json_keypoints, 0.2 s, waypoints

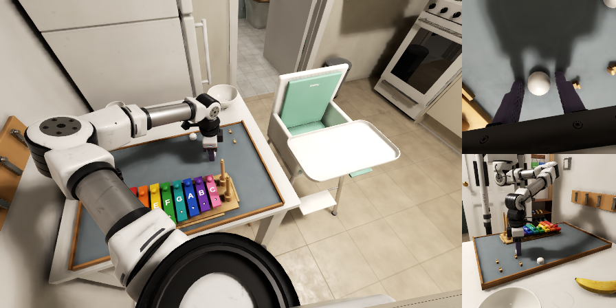R 738 -7 32, -1 1 -100, 100 -10 -1, 45. Base. Camera 244 -11 646, 61 -9 -79, -14 -99 0
{"arm": {"points": [738.6, -8.0, 151.8, 705.8, -3.8, 32.0, 770.0, -10.0, 31.6]}, "base": [0.0, 0.0, 0.000]}

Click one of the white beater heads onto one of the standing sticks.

{"arm": {"points": [738.7, -7.2, 152.0, 725.8, -5.3, 32.0, 750.2, -7.9, 31.9]}, "base": [-0.1, 0.0, 0.000]}
